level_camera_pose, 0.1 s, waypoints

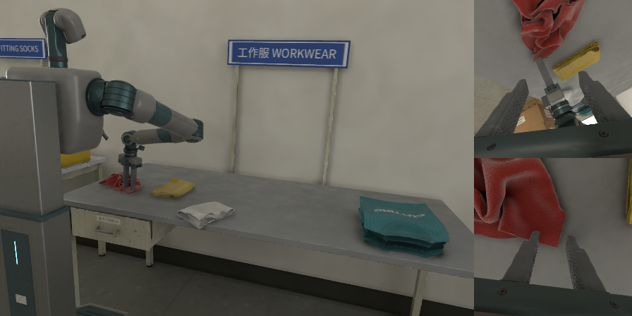R -535 537 1611, -6 100 4, 84 7 -54, 41. L -736 327 1738, 68 71 -20, 54 -30 79, 79. Base. Camera 1375, 1 22 98, 100 -5 0
R366634653494600504584507446041 L316582684568571480554470579079 B500500500

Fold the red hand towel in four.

R366636653494600504584508446041
